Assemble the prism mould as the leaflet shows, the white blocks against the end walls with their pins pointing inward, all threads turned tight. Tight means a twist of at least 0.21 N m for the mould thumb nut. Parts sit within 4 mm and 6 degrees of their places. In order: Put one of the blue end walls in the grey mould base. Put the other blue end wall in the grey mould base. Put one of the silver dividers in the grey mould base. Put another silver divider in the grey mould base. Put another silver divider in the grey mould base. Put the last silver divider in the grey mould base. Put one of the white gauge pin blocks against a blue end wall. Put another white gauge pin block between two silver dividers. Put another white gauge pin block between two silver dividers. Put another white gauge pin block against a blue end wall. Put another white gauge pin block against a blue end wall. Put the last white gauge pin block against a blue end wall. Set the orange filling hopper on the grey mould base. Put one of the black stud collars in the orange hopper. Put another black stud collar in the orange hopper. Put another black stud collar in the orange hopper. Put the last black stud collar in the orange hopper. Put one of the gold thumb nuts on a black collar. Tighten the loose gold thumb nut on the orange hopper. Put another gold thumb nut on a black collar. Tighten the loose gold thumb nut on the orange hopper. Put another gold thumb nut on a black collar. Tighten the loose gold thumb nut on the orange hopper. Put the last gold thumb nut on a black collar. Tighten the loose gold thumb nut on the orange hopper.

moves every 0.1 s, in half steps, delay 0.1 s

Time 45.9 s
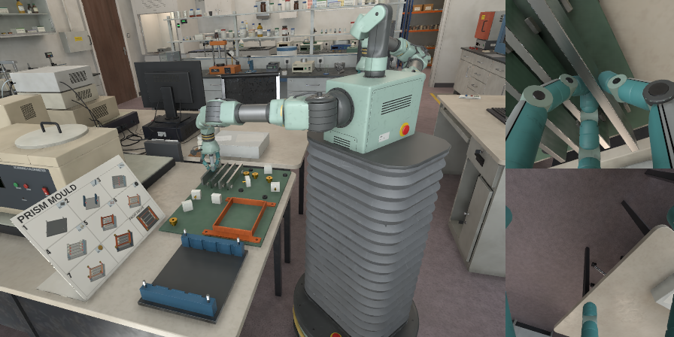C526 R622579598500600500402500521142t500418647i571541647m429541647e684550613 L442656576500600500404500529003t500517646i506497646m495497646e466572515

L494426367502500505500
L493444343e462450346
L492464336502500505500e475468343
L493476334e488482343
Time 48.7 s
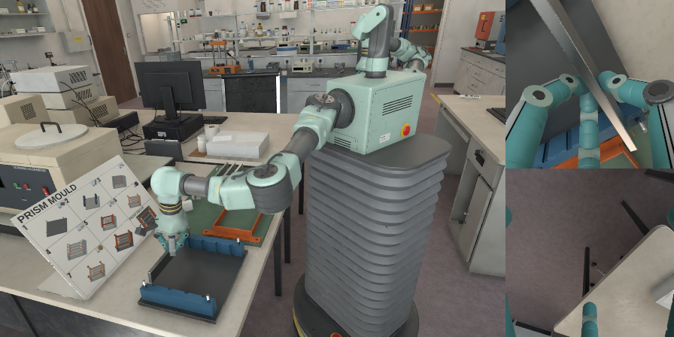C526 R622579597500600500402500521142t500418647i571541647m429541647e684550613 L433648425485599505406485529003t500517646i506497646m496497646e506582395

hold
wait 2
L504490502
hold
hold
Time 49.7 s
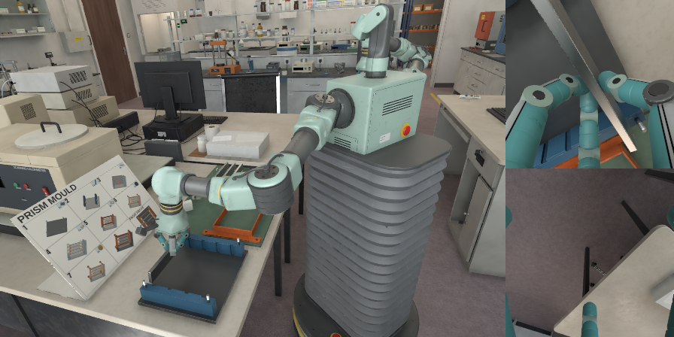C526 R622579597500600500402500521142t500418647i571541647m429541647e684550613 L433649425484599505405483528003t500517646i506497646m496497646e507582395

L509506500e512522499
L504502500e504514502
L504500500e499506502
L505498498
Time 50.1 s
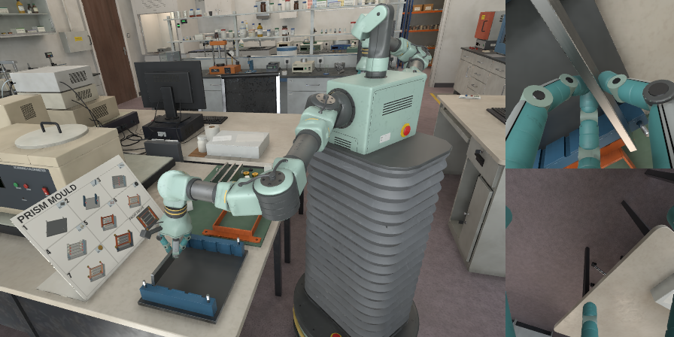C526 R622579597500600500402500521142t500418647i571541647m429541647e684550613 L434651425481598505406480526003t500517646i506497646m496497646e510586394

L508494497499498497500
L504494500497498489500
L499492502494500481500
L494496504493500478500
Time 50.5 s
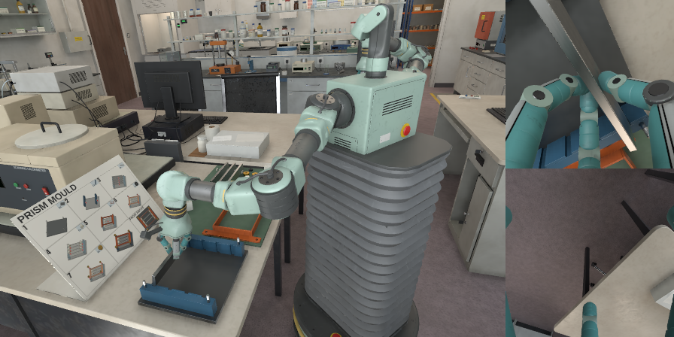C526 R622579597500600500402500521142t500418647i571541647m429541647e684550613 L435651425484599504405484526003t500517646i506497646m496497646e509585395

L494498504492500480500
L497502501496500487500
L500502500
hold
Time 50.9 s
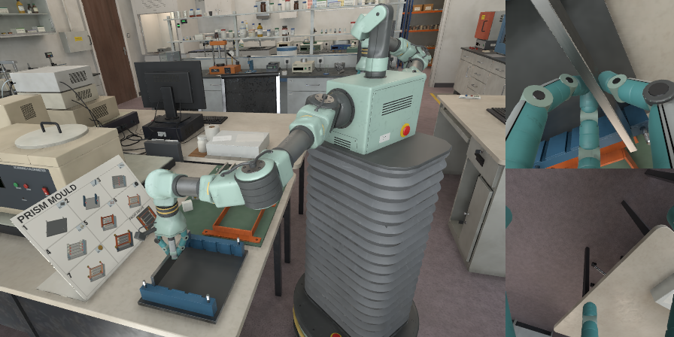C526 R622579597500600500402500521142t500418647i571541647m429541647e684550613 L434652426496600500404496526003t500517646i506497646m496497646e501580398

hold
hold
hold
L502506501
L501518498500500500500
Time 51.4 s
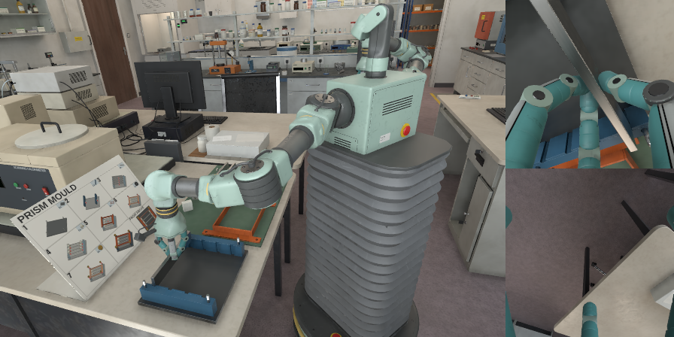C526 R622579597500600500402500521142t500418647i571541647m429541647e684550613 L434653426496600500404496526003t500517646i506497646m496497646e500580399

L501526498498500499500e491518509
L501526498499500497500
L502522501
L502514501
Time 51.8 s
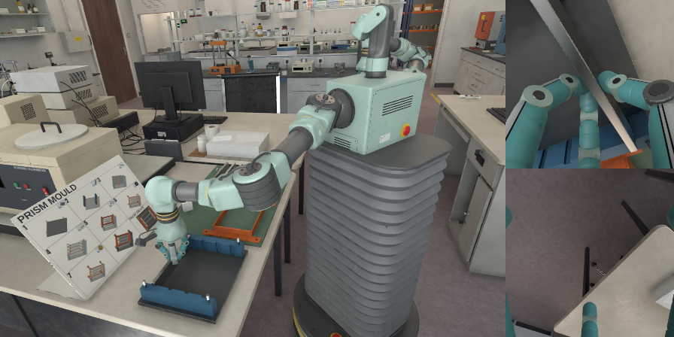C526 R622579597500600500402500521142t500418647i571541647m429541647e684550613 L433658425497600500404497526003t500517646i506497646m496497646e499583400

L502504501
hold
hold
hold
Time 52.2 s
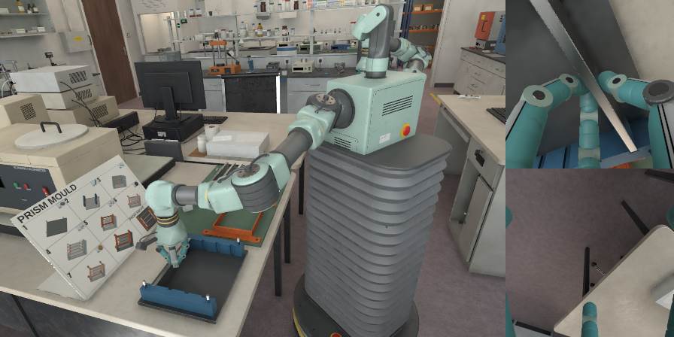C526 R622579597500600500402500521142t500418647i571541647m429541647e684550613 L433660425498600500404498526003t500517646i506497646m496497646e498584401

L503500499t500485493i483510488m517511488
Lt500495498i494504497m506504497
Lt500501500i501500500m499500500
L503494499t500502500i502499500m498499500
L503476499t500503499i503499499m497499499
L503450504t500504499i503498499m497498499
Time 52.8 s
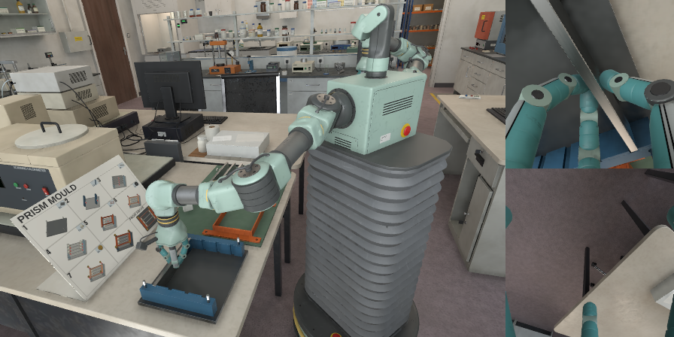C526 R622579597500600500402500521142t500418647i571541647m429541647e683550613 L433660426497600500404497526008t500520647i508496647m494496646e498584401

L506424532t500507500i511494500m487493500
L510412568t500504501m486493501e484468505
L517428612t500500501m490495501e468478519
L520454641t500496500m496498501e450488535
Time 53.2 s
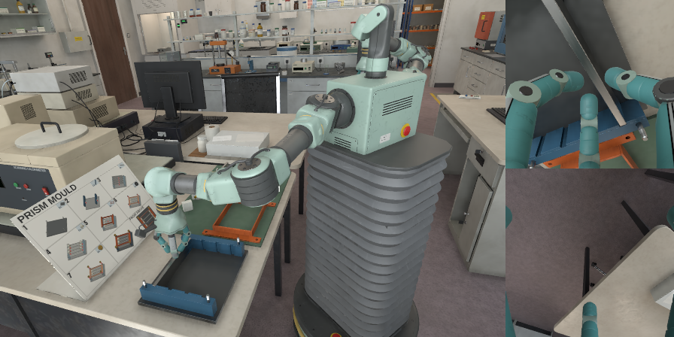C526 R622579597500600500402500521142t500418647i571541647m429541647e683550613 L434650430497600500404497526025t500526647i516491646m485491646e498579400

L522482658501502498500i501499500e437492549
L522496662t500498500e424492564
L522502662e419486575
L522502662501500498500
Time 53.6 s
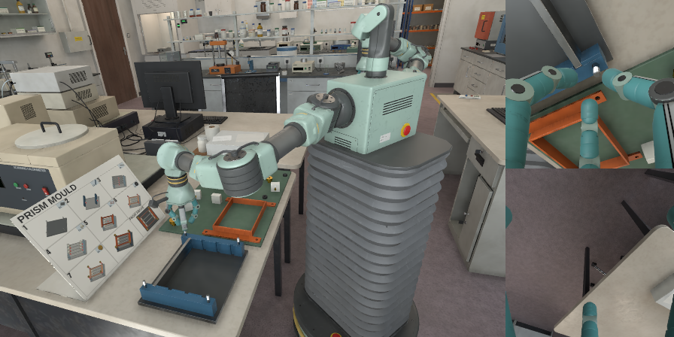C526 R622579597500600500402500521142t500418647i571541647m429541647e683550613 L437645456498600500404498527028t500522647i519489647m481489647e488577407

L523502660
L523502660
L524504663
Re500498500 L524506663501500498500e424454643
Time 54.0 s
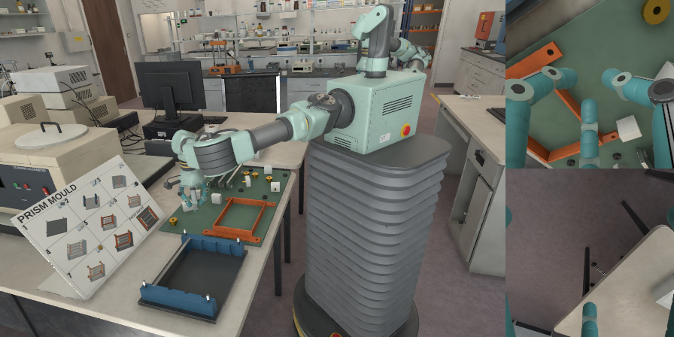C526 R622579597500600500402500521142t500418647i571541647m429541647e683550613 L440646485498600500404499527028t500522647i519489646m481489647e473571424

L524506663e436468651
L525506661e448482658
L524506663e461488660
L522504662503502499500e473494662
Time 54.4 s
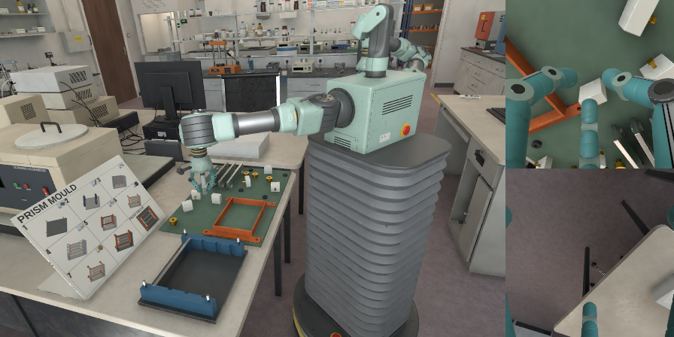C526 R622579597500600500402500521142t500418647i571541647m429541647e684550613 L444648514499600499404500527028t500522647i519489646m481489647e460564450

L523504660e486498664
L523504660
L522504655
L520506650
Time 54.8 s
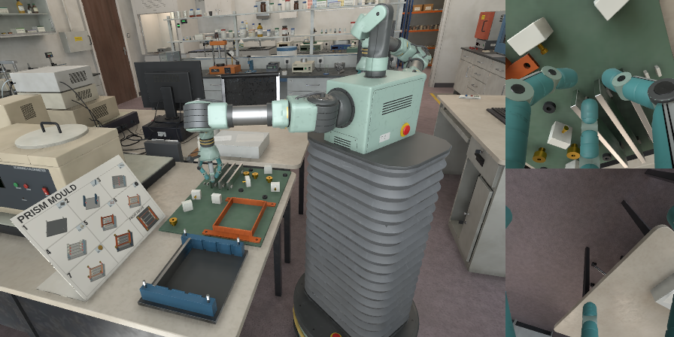C526 R622579597500600500402500521142t500418647i571541647m429541647e684550613 L447649542500600500404500528028t500522647i519489646m481489647e457563478

L519506633500500500500
L518508617
L513508588
L509508561
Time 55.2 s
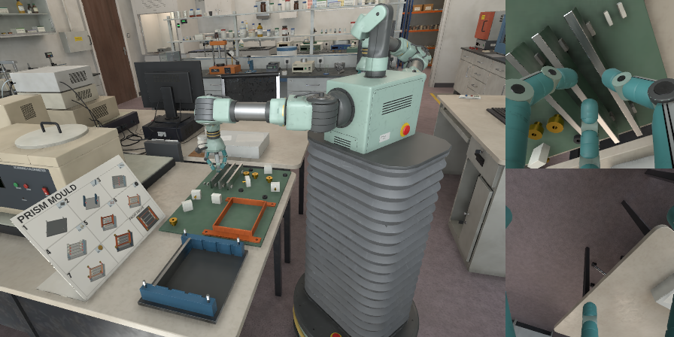C526 R623579597500600500402500521142t500418647i571541647m429541647e684550613 L450650567500600499404500528028t500522647i519489646m481489647e461566502

L504504531
hold
hold
hold
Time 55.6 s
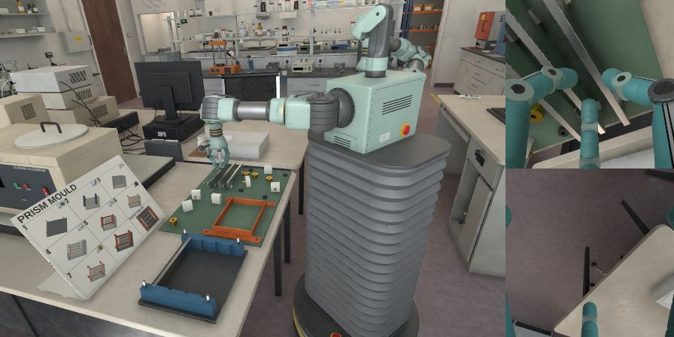C526 R623579597500600500402500521142t500418647i571541647m429541647e684550613 L451652576500600499404500528028t500522647i519489646m481489647e464568511

hold
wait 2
L500498496
L501498494
hold
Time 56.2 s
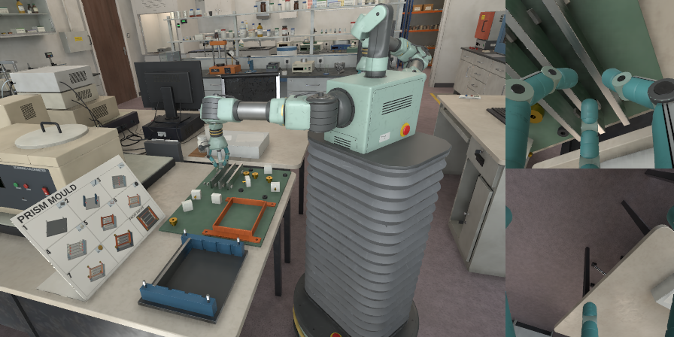C526 R623579597500600500402500521142t500418647i571541647m429541647e684550613 L451652576500600500404500528028t500522647i519489646m481489647e464568511

hold
L501498498
hold
L501498498
L501508498
L501528498501500498500
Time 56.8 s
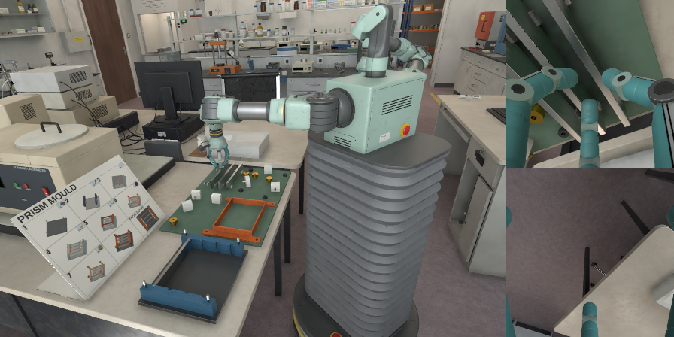C526 R623579597500600500402500521142t500418647i571541647m429541647e684550613 L451652575500600500404500528028t500522647i519489646m481489647e464568510

L502546496
L502550496
L501538498
L501520498
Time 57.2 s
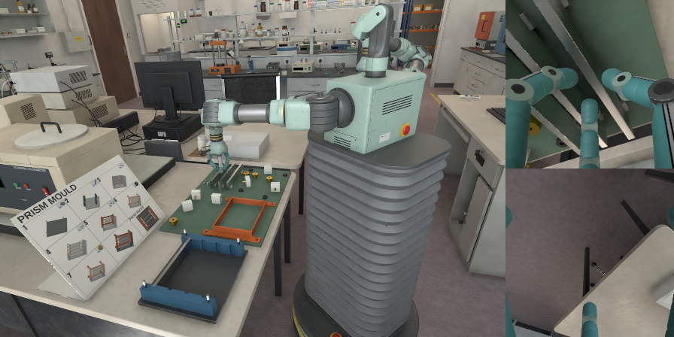C526 R623579597500600500402500521142t500418647i571541647m429541647e684550613 L452659575501600500404501528028t500522647i519489646m481489647e465572511

L501506498
hold
hold
Lt500494500i496502500m504503500
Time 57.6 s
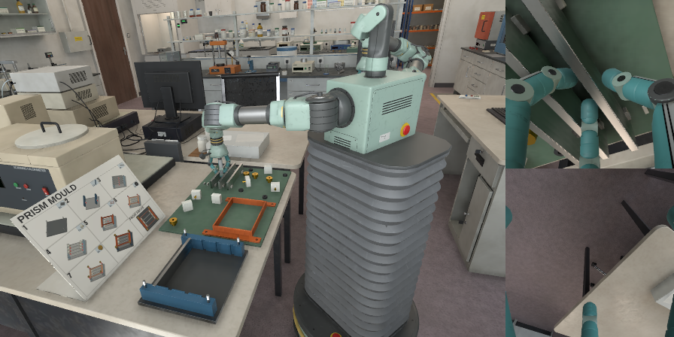C526 R623579597500600500402500521142t500418647i571541647m429541647e684550613 L452662575501600500404501528028t500522647i519489646m481489647e465574512

hold
Lt500494500i496502500m505503500
Lt500499500i496502500m505503500
Li496502500m505503500
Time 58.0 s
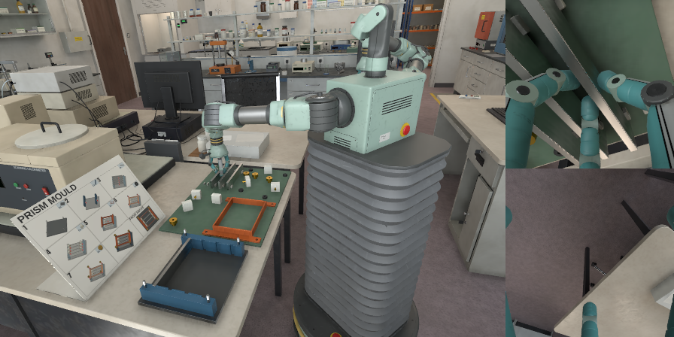C526 R623579597500600500402500521142t500418647i571541647m429541647e684550613 L451662575501600500404501528018t500517647i515491647m485491647e465574512

Li496502500m505503500
Lt500500499i496503500m505503499
Li496503500m506503499
Li495503499m505503499
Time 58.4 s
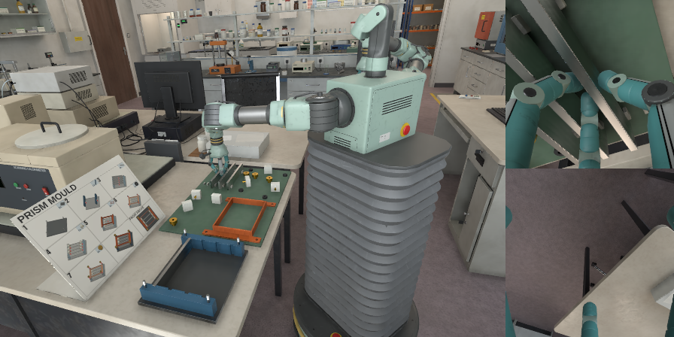C526 R623579597500600500402500521142t500418647i571541647m429541647e684550613 L452662575501600500404501528013t500518647i511493647m490494647e465574512

Li500500499m505503500
Lm505504500
Lt500495498i495504497m505504496
Lt500488494i485509491m513509489
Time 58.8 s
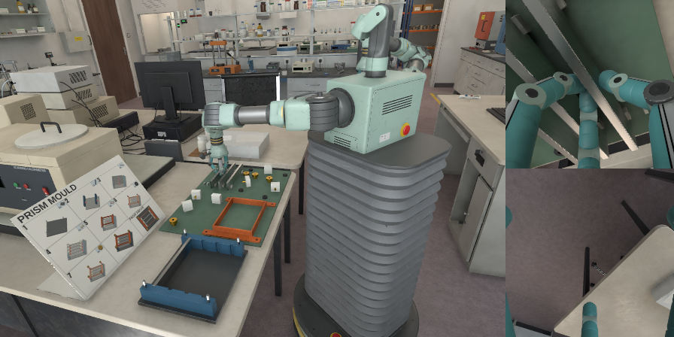C526 R623579597500600500402500521142t500418647i571541647m429541647e684550613 L452662575501600500404501528009t500518647i510494646m494495648e465574512

Lt500481490i477514484m520513482
L501490498t500480490i478513484m521513483
L501480498t500481490
L501464489
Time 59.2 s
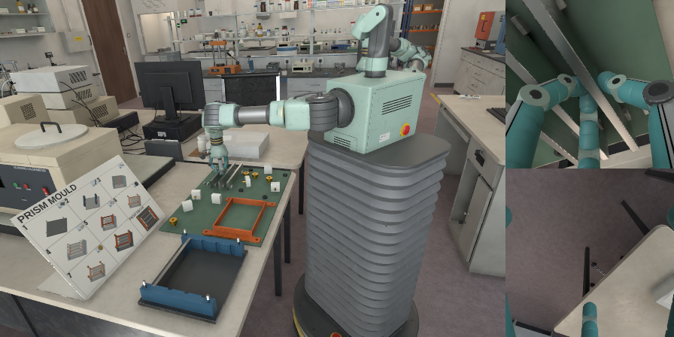C526 R622579597500600500402500521142t500418647i571541647m429541647e684550613 L451662575501600500404501528004t500516646i506496645m495496645e465574512

L500444473
L499436436501500503500
L497432397
L497444361502500505500
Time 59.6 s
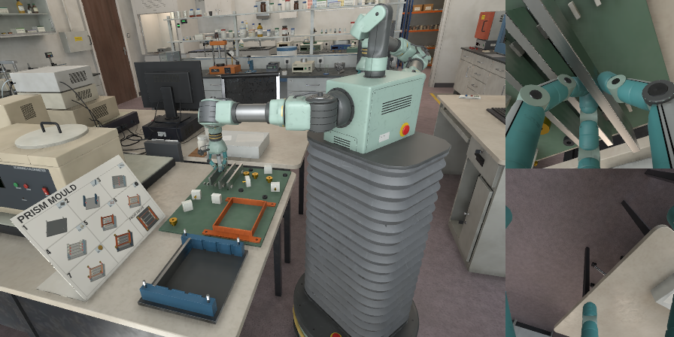C526 R623579598500600500402500521142t500418647i571541647m429541647e684550613 L451654569500600500404500528004t500516646i506496645m495496645e462569506

L496456345
L497472339502502505500
L495480338
L495484338500500504500
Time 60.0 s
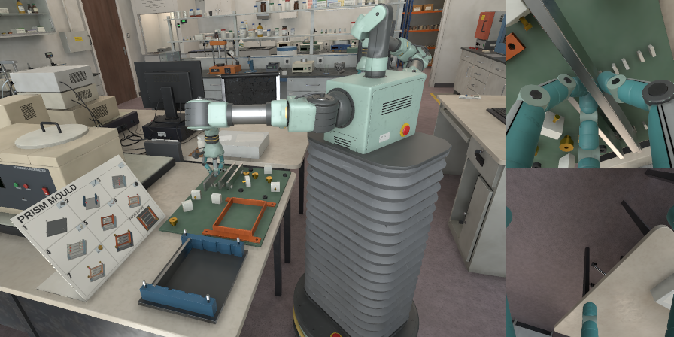C526 R622579597500600500402500521142t500418647i571541647m429541647e684550613 L450648542497600501404497529004t500516646i506496645m495496645e457563479

L495484338500500504500
L497482339500500504500
L498482337502500505500
L497482339502500505500
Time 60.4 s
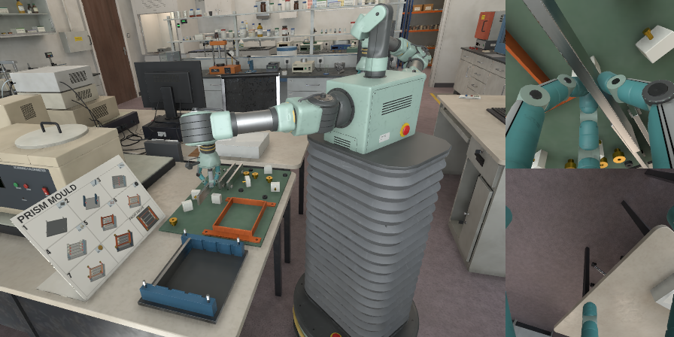C526 R622579597500600500402500521142t500418647i571541647m429541647e684550613 L449646514494600502404494529004t500516646i506496645m495496645e460564450

L497484339
L497484339500500504500e593548359
L497484339500500504500e603550369
L497484339501500507500
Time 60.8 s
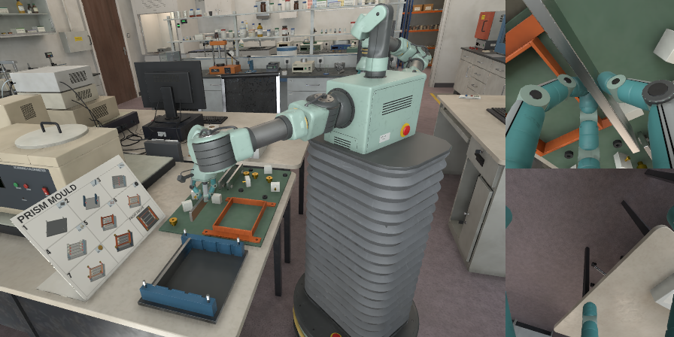C526 R622579597500600500402500521142t500418647i571541647m429541647e684550613 L448644486492600503405491529004t500516646i506496645m495496645e474570422

L497484339
L495484338499500506500
L496484341500500504500e605506426
L496488345499502506500
